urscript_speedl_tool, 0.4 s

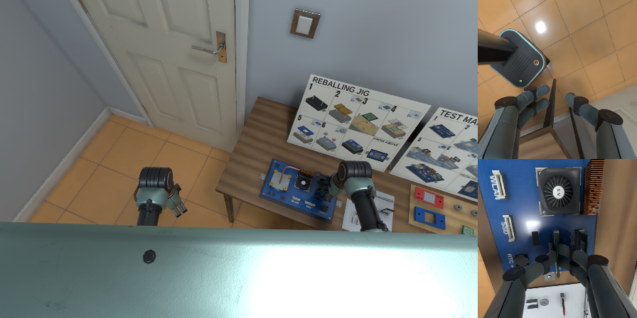R 341 829 264, 3 100 8, 36 -9 93, 0, tips 0 -8 144, 12 7 146, -12 7 146. L -224 790 200, -3 100 -3, -62 1 78, 24, tips 0 21 145, 12 -20 147, -12 -20 146. Base. Camera 872, 0 90 44, 100 0 0

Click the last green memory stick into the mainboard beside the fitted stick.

speedl(in_tool([0.000, 0.010, -0.021, 0.00, 0.00, 0.00]), a=5) # right
rq_move(255) # right
set_thumb([0.000, 0.000, 0.000]) # right
set_index([0.000, 0.000, 0.000]) # right
set_middle([0.000, 0.000, 0.000]) # right
speedl(in_tool([-0.001, 0.000, 0.000, 0.00, 0.00, 0.00]), a=5) # left
rq_move(207) # left
set_thumb([0.000, 0.000, 0.000]) # left
set_index([0.000, 0.000, 0.000]) # left
set_middle([0.000, 0.000, 0.000]) # left
set_base([0.000, 0.000, 0.000])
